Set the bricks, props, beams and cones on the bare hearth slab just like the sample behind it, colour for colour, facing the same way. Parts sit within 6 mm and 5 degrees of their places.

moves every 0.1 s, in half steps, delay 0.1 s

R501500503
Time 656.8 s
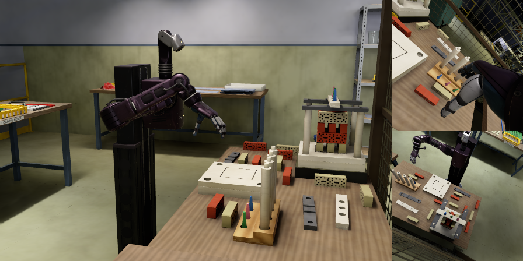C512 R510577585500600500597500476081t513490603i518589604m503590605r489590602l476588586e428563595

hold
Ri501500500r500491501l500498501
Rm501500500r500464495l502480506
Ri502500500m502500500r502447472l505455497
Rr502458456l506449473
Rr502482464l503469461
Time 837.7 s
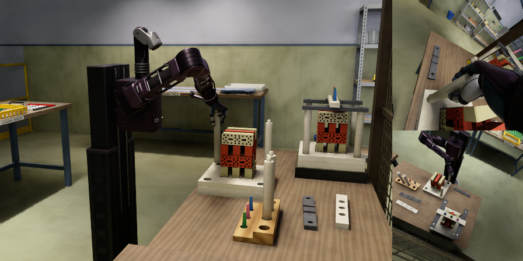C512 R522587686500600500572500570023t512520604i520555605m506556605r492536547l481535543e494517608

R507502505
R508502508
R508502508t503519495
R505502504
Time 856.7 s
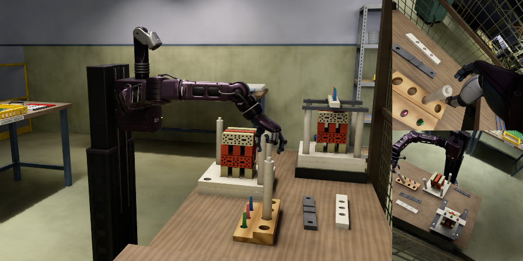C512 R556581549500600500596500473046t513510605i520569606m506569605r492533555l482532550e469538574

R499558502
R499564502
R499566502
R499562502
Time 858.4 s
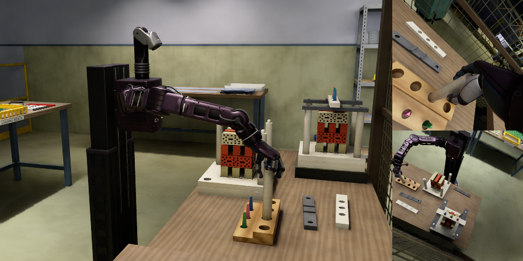C512 R556602549500600500596500472032t513516605i520560606m506561605r492533555l482532550e470546573

Rt500505500i500494500m500495500
Rt499500500i500499500m500495500
Rt500507499i499496499m499497499
Rt501515496i499493497m499495497r500501498l501501498
Rt501521494i499490497m499493497r500500497
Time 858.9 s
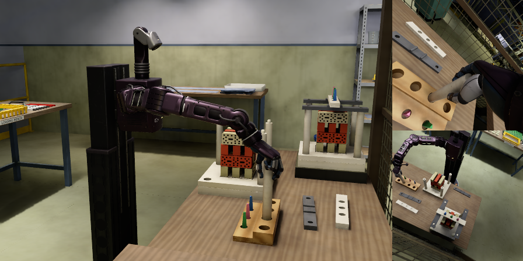C512 R556602549500600500596500472025t513519605i520555606m505556606r492533555l482532550e470546573

R498494504
R498474504i499489497m500491497r500500498l500500498
R499452502t500513497i499492498m500493498r500500498
R499428502t501515496i498491497r500500498l500500498
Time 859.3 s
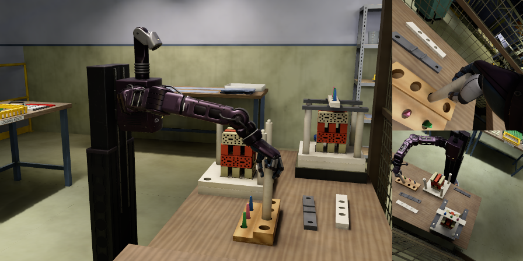C512 R556600549500600500596500472023t513520605i521555605m505556605r492534552l482533547e470546573

R496418509500498500500t502517495i498490497m500492497r500500498l500501498
R482424534500490500500t502519494m500491496r500500498
R466440562500480500500r500500498l500501498
R449454585500472500500r500501498e435474479
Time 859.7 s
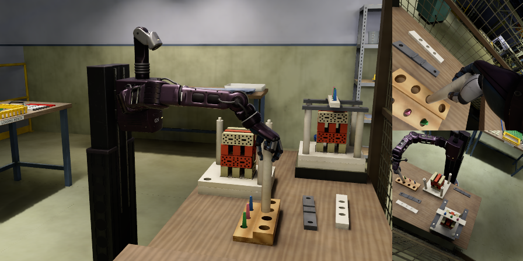C512 R554586552500600500597500476023t513520604i520555605m505556605r492534549l482534545e468541573

R444464598500466500500l500501498e434480481
R441472605500464500500e438490483
R439476609500462500500e443498485
R437480610502460501500r500501499e449502487
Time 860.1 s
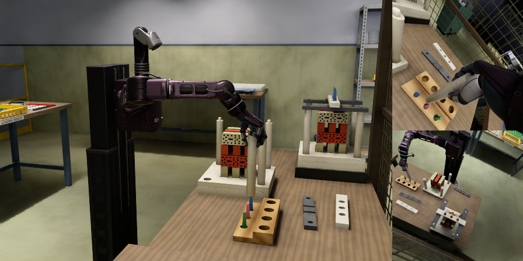C512 R544580570501600499600499498023t513520604i520555605m506556605r492534548l482535543e455537569

R436480612502460501500
R436482612501460503500
R437486615501460503500
R437490615501460503500
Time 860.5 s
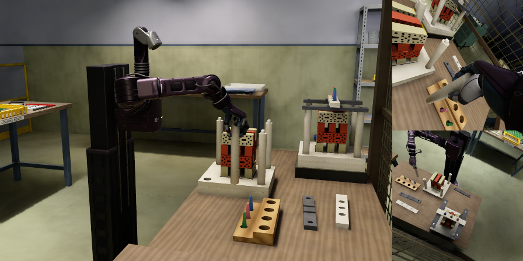C512 R532577591500600499597500524023t513520604i520555605m506556605r492535547l482535543e446537567

R438496613502460501500
R439506611502462501500e489498500
R439516609502462501500e497496501
R444526602502464501500e507496503
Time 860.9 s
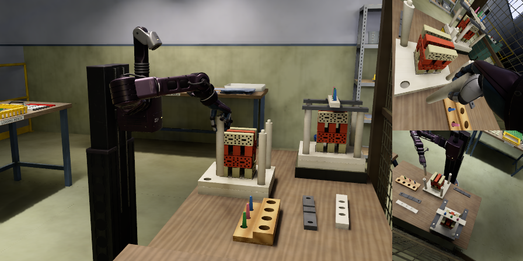C512 R520577612501600499588500547023t513520604i520555605m506556605r492535547l482535543e443537566

R449532591502468501500
R458536576501474503500
R466532562501478503500
R477524545502484501500
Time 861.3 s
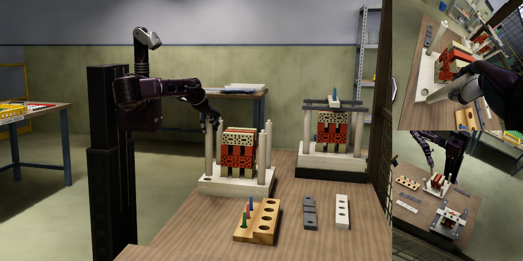C512 R511584628500600499577500564023t513520604i520555605m506556605r492535547l482535543e445537567

R482516532502490501500
R490508520500494500500
R495504513
R497500507500498500500
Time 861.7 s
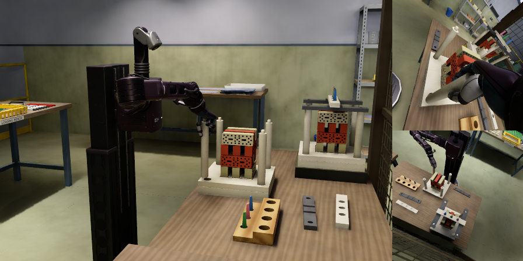C512 R508587633500600500572500569023t513520604i520555605m506556605r492535547l482535543e448537567

hold
hold
hold
hold
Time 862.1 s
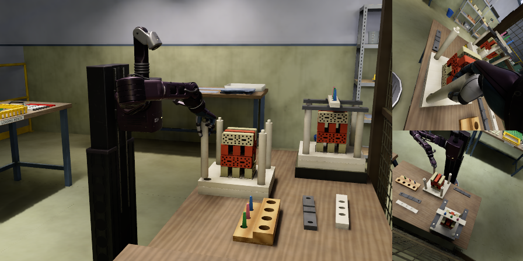C512 R507587634500600500572500569023t513520604i520555605m506556605r492535547l482535543e448537567

hold
R501498503
R501500503
hold
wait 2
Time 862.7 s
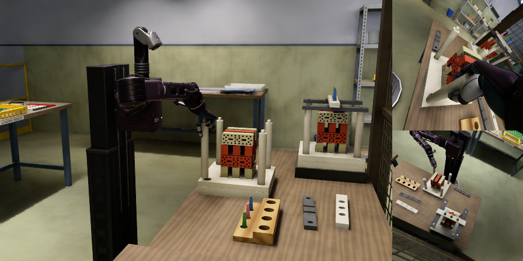C512 R508587634500600500572500569023t513520604i520555605m506556605r492535547l482535543e448537567

R502498505
R506500507
R510502508
R511502509
R511502509
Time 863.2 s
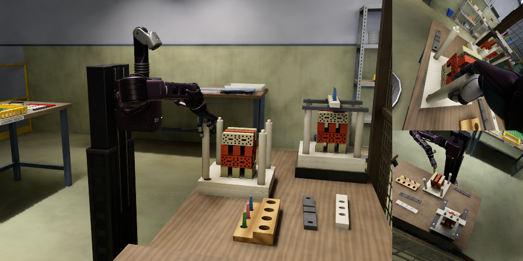C512 R509588634500600500572500569023t513520604i520555605m506556605r492535547l482535543e450537567

R510502506
R505502504
R501504503
R498506504
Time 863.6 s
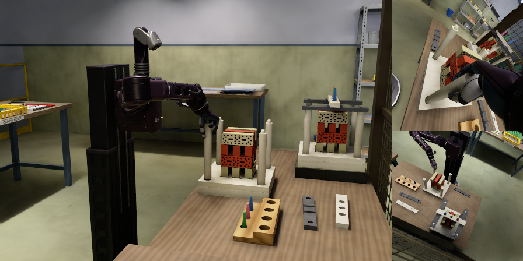C512 R511589635500600500572500569023t513520604i520555605m506556605r492535547l482535543e452537568

R498508504
R499508502
R499506502
hold
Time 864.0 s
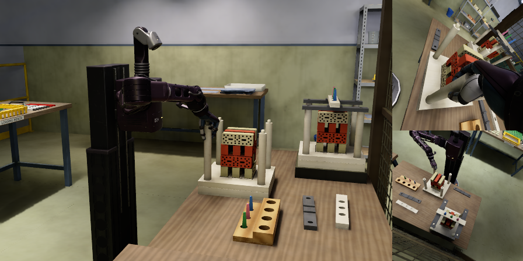C512 R511591635500600500572500569023t513520604i520555605m506556605r492535547l482535543e452537568

hold
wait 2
Rt503518495i498489497r499501500
hold
hold
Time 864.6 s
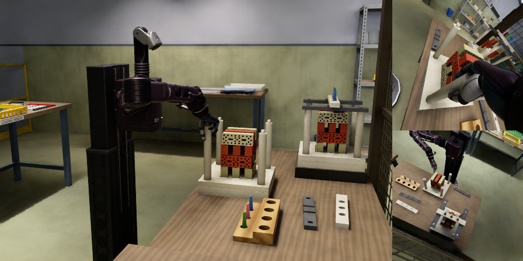C512 R510591635500600500572500569023t513520604i520555605m506556605r492535547l482535543e452538568

R499506502
R499514502
R498520504
R498518504
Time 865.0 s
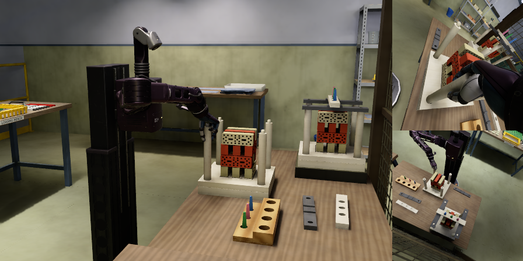C512 R510592635500600500572500569023t514520604i520555606m506556605r491536547l482535543e452538568

R498512504
hold
hold
R501500503t501514497i499492498m500493498
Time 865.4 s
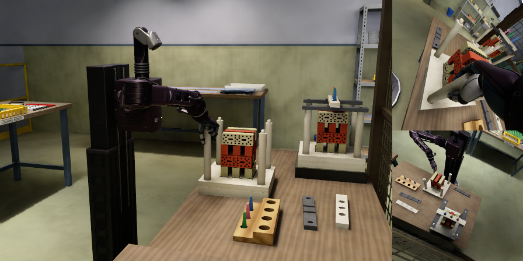C512 R510595635500600500572500569023t514520604i520555606m506556605r491536547l482535543e453540568

Rt500505499i500497499m500498499
Rt500499500i500501500m500501500
R499500502t500497500i500503500m500503500
Rt500496500i500505500m500505500
Rt500489500i500514500m500512500r500498502l500499503
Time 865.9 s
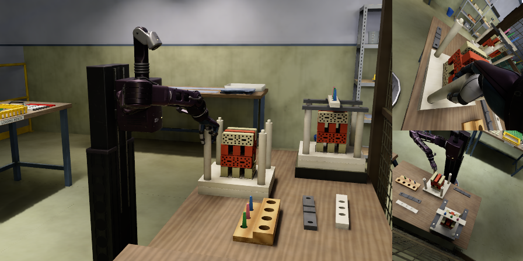C512 R510595635500600500572500569027t514518605i520557606m506557605r491536547l482535543e453540568

Rt499492500i500511500m500510500r500498505
Rt499496500r500498505l501498505
Rr500500502l500500503
Rr500500502l500500501
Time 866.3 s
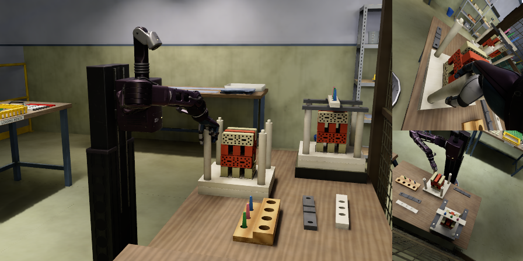C512 R510595635500600500572500569047t513509605i520569606m506569605r491534552l482533547e453540568

R499496502r500500502l500500501
R499478502e493486501
R499456502r500500502l500500501e490474504
R500438504l500500501
R500430504
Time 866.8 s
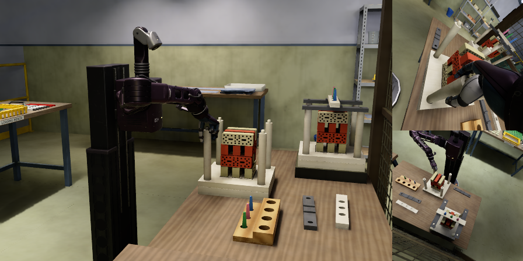C512 R510591635500600500572500569047t513510605i520569606m506569605r491534554l481534548e452537568

R500424504r500500501l501500501
R502422505500502500500
R517432516500510500500
R537444531500522500500l500499500
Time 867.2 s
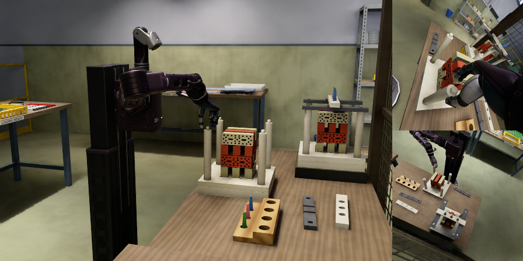C512 R511577635500600500572500569047t513510605i520569606m506569605r491534555l482534549e450532569

R555466545500532500500
R563482552500538500500e565438551
R564494555500540500500
R563496552500540500500
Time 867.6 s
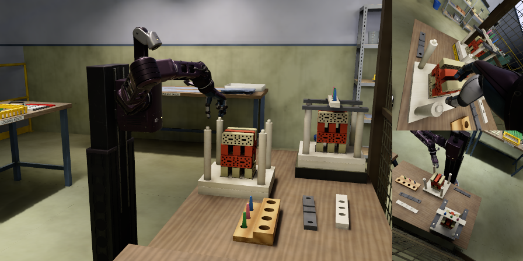C512 R520569642500600500584500555047t513510605i520569606m506569605r491534555l482533550e460522576

R553496544501534498500
R540498534501526498500
R520500519499514497500
R507500509
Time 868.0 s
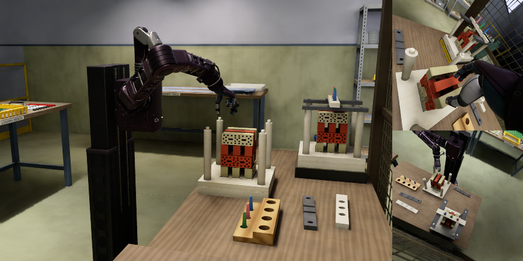C512 R530569651500600500594500534047t513510605i520569606m506569605r491534555l482533550e472514587

hold
R499500502500500500500
hold
B497502505
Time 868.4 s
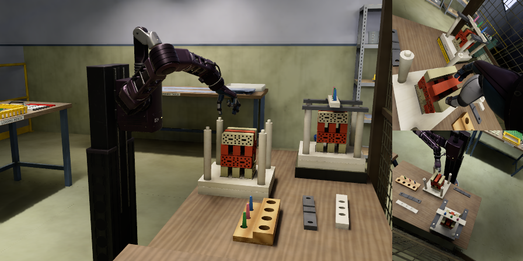C512 R531569652500600500595500532047t513510605i520569606m506569605r491534555l482533550e473513588

B487507518
B473515536
B460521552
R490494513 B453524560
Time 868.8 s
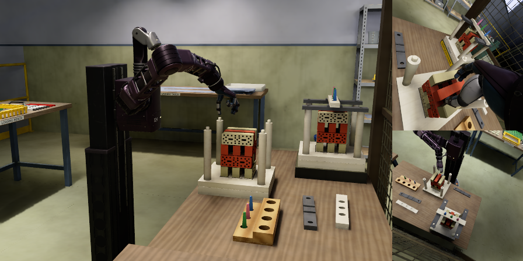C512 R529569660500600500593500536047t513510605i520569606m506569605r491534555l482533550e474513595

B452524562
B458521555
B469516542
B483509523
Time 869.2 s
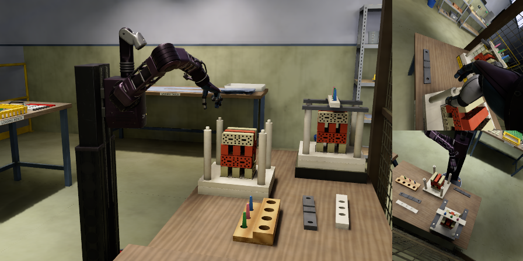C512 R514568693500600499585500552047t513510605i520569606m506569605r491534555l482533550e472513617

hold
hold
hold
hold
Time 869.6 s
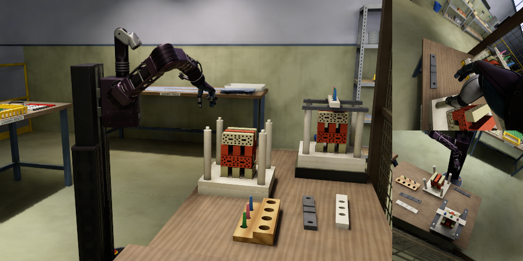C512 R511569699500600500583500555047t513510605i520569606m506569605r491534555l482533550e471513623

hold
R506518518500508500500t500497500i500502500m500503500
R520540530500516500500
R535566547500528500500
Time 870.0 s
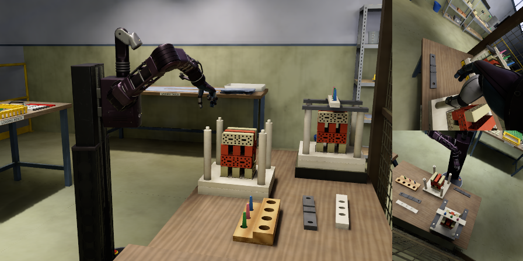C512 R511569700500600500584500554048t513509605i520569606m506570605r491534555l482533550e472513623

R543580559500534500500
R544590566500538500500
R546592567501538498500e564540607
R546592567501540498500
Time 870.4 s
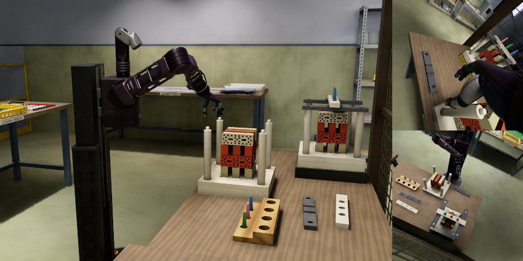C512 R518582708499600500592501539052t513507605i520571606m506572605r491534555l482533550e484517639

R547592565499540497500
R544592566499540497500
R546592567501540498500
R546592567501540498500
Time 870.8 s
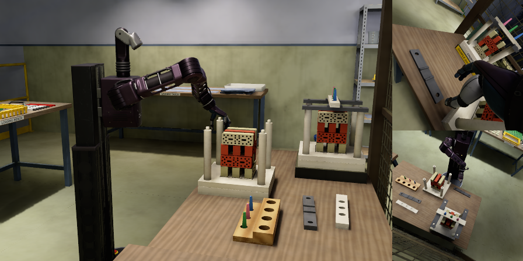C512 R528602722499600499600501510052t513507605i520571606m506572605r491534555l482533550e494528660

R547592565501540498500e516616591
R545590564501538498500e506634585
R541584558501536498500
R533568546499530497500e479612571
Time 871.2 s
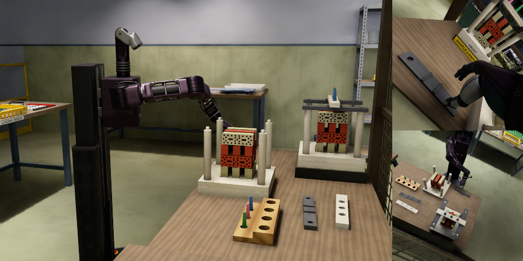C512 R537620735499600500599501484052t513507605i520571606m506572605r491534555l482533550e497549678

R522550535499522497500e475588555
R510528517
R504510506
hold
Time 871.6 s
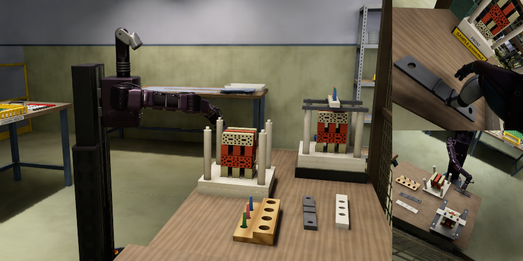C512 R542630742499600500595501469052t513507605i520571606m506572605r491534555l482533550e493566690

hold
hold
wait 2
R499498497
hold
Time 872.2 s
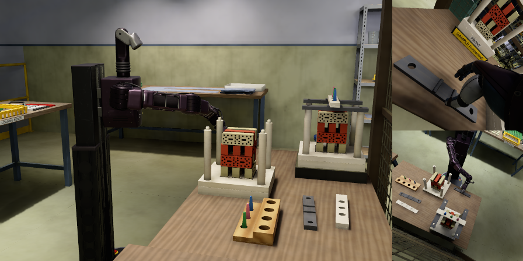C512 R543631742500600500595500469052t513507605i520571606m506572605r491534555l482533550e493566690

hold
hold
R499516497e497520497
R502536496e492540499
R502554496e486558503
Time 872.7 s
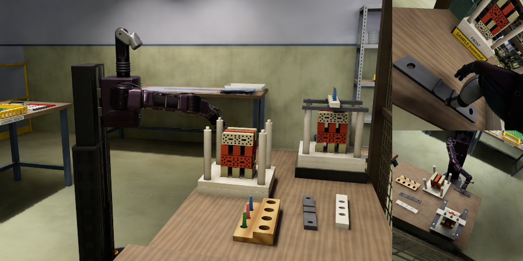C512 R543631742500600500595500469052t513507605i520571606m506572605r491534555l482533550e493567689

R501558498e482560508
R498550499e482550508
R498536499e486534507
R497520501
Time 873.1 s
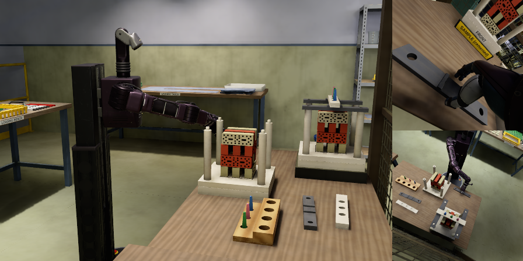C512 R543642741499600500595500469052t513507605i520571606m506572605r491534555l482533550e490578691

hold
hold
hold
R498498499t500505500i500495500m500494500
Rt500511500i500489500m500488500
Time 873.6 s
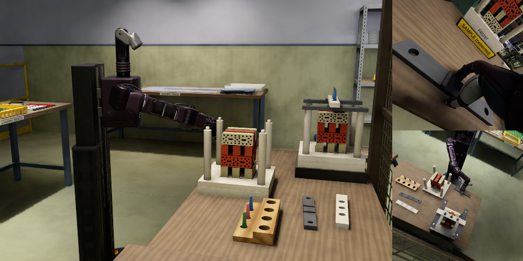C512 R543644741500600500595500469052t513507605i520571606m506572605r491534555l482533550e489580691

Rt500511500i500489500m500488500
Rt500510500i500494500m500495500
Rt500504499i499496499m499498499
Rt501514497i499492498m499494498r500500498l501500499
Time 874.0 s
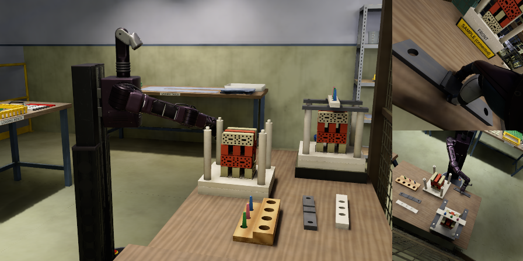C512 R543644741500600500595500469037t513514605i520563606m505563605r491534555l482533550e489580691

Rt502524493i498487496m499488496l501500498
Rt502526492i499485496m500487495r500500497
R497494501t502527492i499484496m500486495l501500498
R497474501500498500500r500500498l501500498
R497446503500494500500m499486496r500500498
R497410501500490500500r500500498l500500498
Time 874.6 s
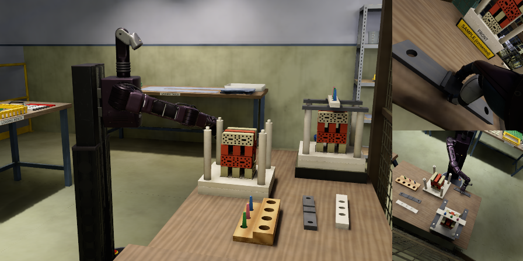C512 R543642741500600500595500469034t512515604i521562605m506562605r492533552l483533546e490580690

R499384497500486500500e531432463
R496372488500480500500t503528492r500500498l500500498e533408447
R494374474500476500500e531402437
R489382454500470500500e525398415
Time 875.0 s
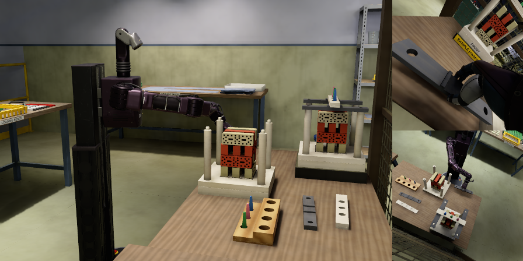C512 R543621740500600500598500480034t512515605i521561605m506562605r492533550l482533544e495568683

R487390438500466500500r500501499l500501499
R484400424500462500500e501380399
R483406417499460502500e486382392
R482408412499460502500e475402388
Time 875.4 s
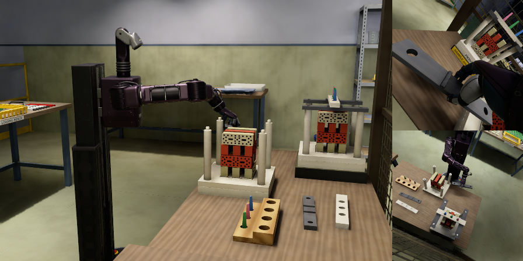C512 R541602728501600500600499503034t512515605i521561605m506562605r492534549l482534543e498549665

R480408414501460503500t504528492r500501499l500501500e469440383
R482408412500460500500e462458384
R482410412500460500500e454468388
R482410412499460502500e449472399
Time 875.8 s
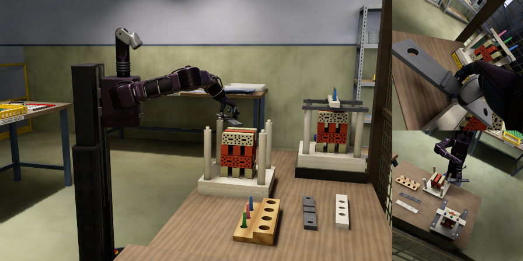C512 R537585711501600499596499529034t513515605i521561605m506562605r492535548l482535543e493534643

R482410414499460502500e445474408
R480410414500458500500t502528492r500501499
R477416415500458500500
R472426417500458500500
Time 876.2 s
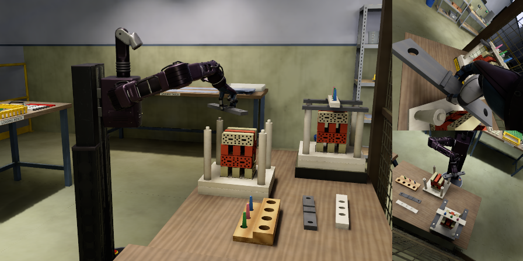C512 R534569694501600499584500554034t513515605i521561605m505561605r492535547l482535543e483530625

R468438420499458502500
R459456427502458501500
R450476432502458501500
R439500438500460500500
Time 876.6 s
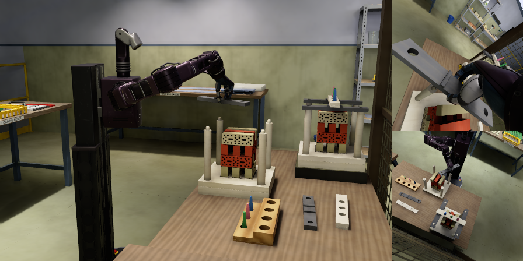C512 R527559679501600500566500575034t513515605i521561605m505561605r492536547l482535543e473532612

R434518444499460502500
R442524458499468502500
R454520470499474502500e465520470
R467512480500482500500e472510480
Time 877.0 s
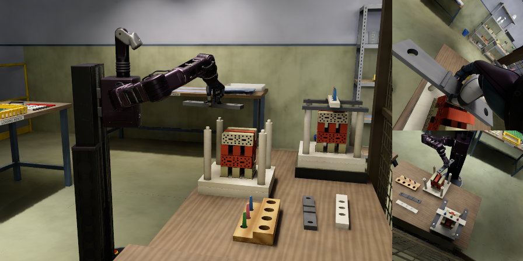C512 R517562669500600500548500587034t513515605i521561605m505562605r492536547l482535543e464538602

R475508487500486500500
R483504493
hold
hold
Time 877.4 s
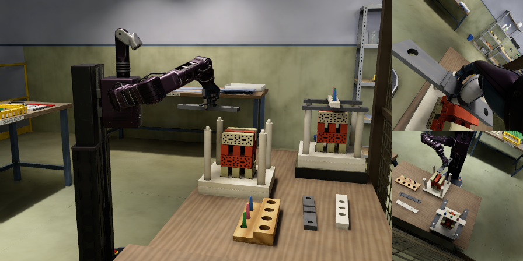C512 R512565666501600500540500592034t513515605i521561605m505561605r492536547l482535543e460540599

hold
hold
hold
R498496504
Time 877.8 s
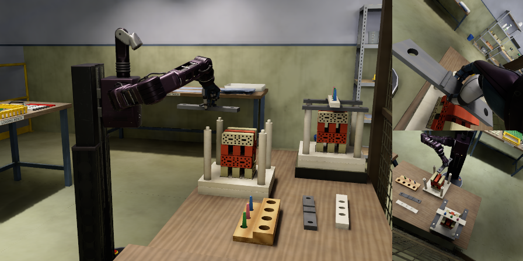C512 R512565666501600500540500592034t513515605i521561605m505561605r492536547l482535543e460540599

hold
hold
hold
B501499500
Rt501528492 B505493500
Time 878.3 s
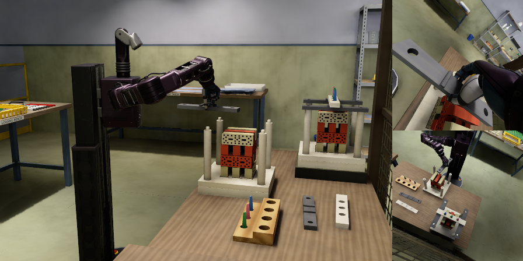C512 R512565666500600500540500592034t513515605i521561605m505561605r492536547l482535543e460540599

B513481501
B522468501
B530459501
B534454501
